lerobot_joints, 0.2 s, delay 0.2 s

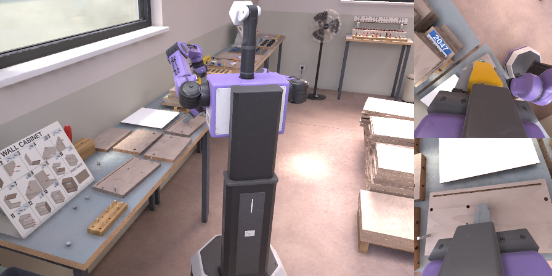R joints 89 -10 58 61 -79 -23 20, 557 219 836, 32 60 -73, 88 -47 0, 0. L joints 121 11 39 57 -5 -78 -31, 650 102 1025, 8 -25 -96, -96 -26 -1, 46. Torso joints 740. Base. Camera -1470 414 1663, 90 -14 -42, -15 -99 1
{"right_j1.pos": 89.4, "right_j2.pos": -10.2, "right_j3.pos": 57.9, "right_j4.pos": 61.1, "right_j5.pos": -79.4, "right_j6.pos": -22.6, "right_j7.pos": 20.4, "right_grip.pos": 0, "left_j1.pos": 120.5, "left_j2.pos": 10.6, "left_j3.pos": 38.9, "left_j4.pos": 56.9, "left_j5.pos": -4.7, "left_j6.pos": -78.1, "left_j7.pos": -31.3, "left_grip.pos": 49, "t1.pos": 739.9, "forward.pos": 0.0, "left.pos": 0.0, "turn_left.pos": 0.0}

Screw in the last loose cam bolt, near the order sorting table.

{"right_j1.pos": 87.5, "right_j2.pos": -10.9, "right_j3.pos": 58.4, "right_j4.pos": 58.9, "right_j5.pos": -78.0, "right_j6.pos": -23.9, "right_j7.pos": 18.1, "right_grip.pos": 0, "left_j1.pos": 119.9, "left_j2.pos": 10.2, "left_j3.pos": 38.7, "left_j4.pos": 56.1, "left_j5.pos": -4.7, "left_j6.pos": -77.7, "left_j7.pos": -30.9, "left_grip.pos": 39, "t1.pos": 739.3, "forward.pos": 0.0, "left.pos": 0.0, "turn_left.pos": 0.0}
